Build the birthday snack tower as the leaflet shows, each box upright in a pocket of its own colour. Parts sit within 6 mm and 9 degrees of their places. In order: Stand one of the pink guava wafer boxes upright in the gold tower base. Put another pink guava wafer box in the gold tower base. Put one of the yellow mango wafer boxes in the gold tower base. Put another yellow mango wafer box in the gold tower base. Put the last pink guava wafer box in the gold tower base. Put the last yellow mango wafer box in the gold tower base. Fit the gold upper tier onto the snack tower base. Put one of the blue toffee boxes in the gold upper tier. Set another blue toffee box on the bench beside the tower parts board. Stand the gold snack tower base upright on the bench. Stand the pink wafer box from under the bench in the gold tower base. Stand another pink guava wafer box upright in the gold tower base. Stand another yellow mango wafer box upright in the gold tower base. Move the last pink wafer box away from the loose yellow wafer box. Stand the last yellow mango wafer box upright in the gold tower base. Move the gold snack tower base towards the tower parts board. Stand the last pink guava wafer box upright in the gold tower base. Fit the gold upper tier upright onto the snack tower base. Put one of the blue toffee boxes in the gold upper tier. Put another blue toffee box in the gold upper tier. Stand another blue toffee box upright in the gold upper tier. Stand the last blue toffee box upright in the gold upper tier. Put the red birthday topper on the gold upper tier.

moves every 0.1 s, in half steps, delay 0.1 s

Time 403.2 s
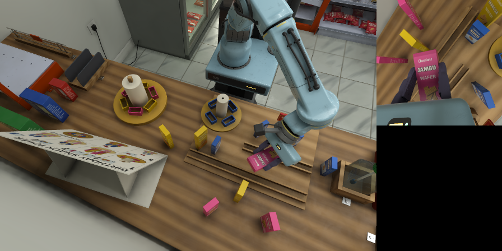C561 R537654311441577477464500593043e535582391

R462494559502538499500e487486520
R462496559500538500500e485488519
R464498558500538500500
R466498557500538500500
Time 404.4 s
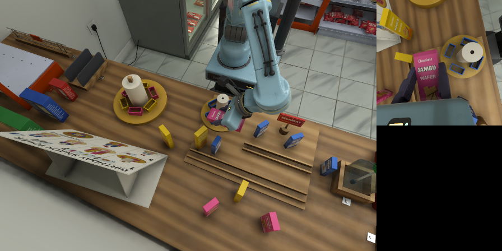C561 R513653349443577530546500589043e527573403

R464510554502538499500
R464512554502538499500
R466512553500536500500e473496513
R466514553501536502500e471498514
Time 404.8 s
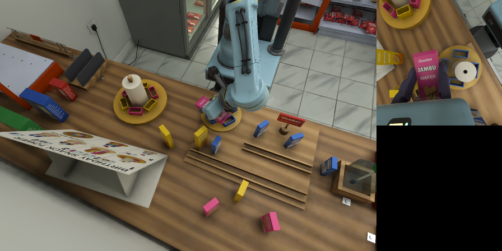C561 R505656361454577544569500572043e523572407

R468516552501538502500
R468520552500538500500
R467522550500536500500
R467526550500538500500
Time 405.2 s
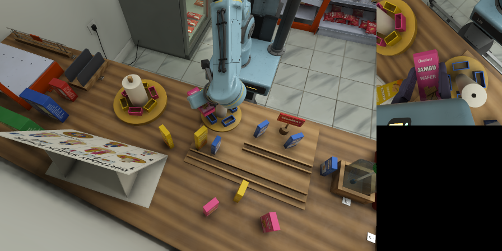C561 R498659372467576556586500550043e517571410

R470530548500536500500
R468540552500534500500
R467552554500532500500
R470566548500526500500
